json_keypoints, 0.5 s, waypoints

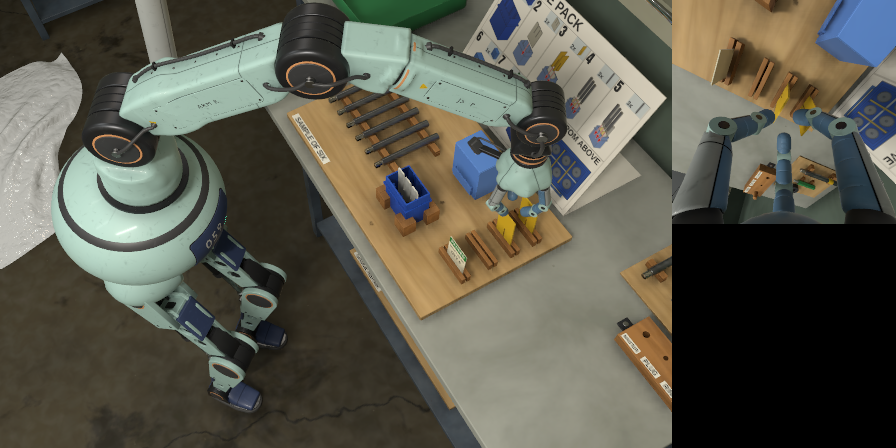R 615 153 944, -1 0 -100, 67 74 -1, 26, tips 0 -21 147, 18 10 147, -18 11 147. Base. Camera 619 -594 2067, -22 47 -86, 94 34 -6
{"arm": {"points": [616.1, 153.5, 1063.5, 599.4, 136.6, 943.7, 630.1, 170.2, 943.3], "thumb": [0.0, -20.7, 146.5], "index": [17.7, 10.3, 146.6], "middle": [-18.3, 10.6, 146.6]}, "base": [0.0, 0.0, 0.000]}

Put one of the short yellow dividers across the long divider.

{"arm": {"points": [614.6, 152.9, 1036.9, 601.9, 140.0, 917.0, 625.2, 165.5, 916.8], "thumb": [0.0, -15.7, 146.5], "index": [13.7, 7.3, 146.6], "middle": [-12.9, 7.3, 146.7]}, "base": [-0.5, 0.5, 0.000]}
